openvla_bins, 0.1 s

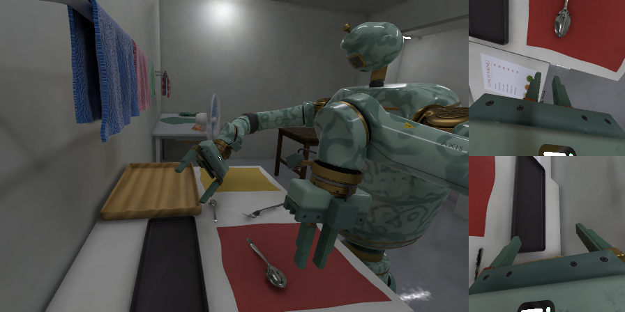R -112 77 665, -48 67 -57, -44 -74 -50, 110. L 118 160 384, -18 96 22, 96 12 27, 24. Base. Camera 386, 6 -96 -26

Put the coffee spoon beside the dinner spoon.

130 136 136 139 146 111 255 128 128 128 128 128 128 54 128 128 128
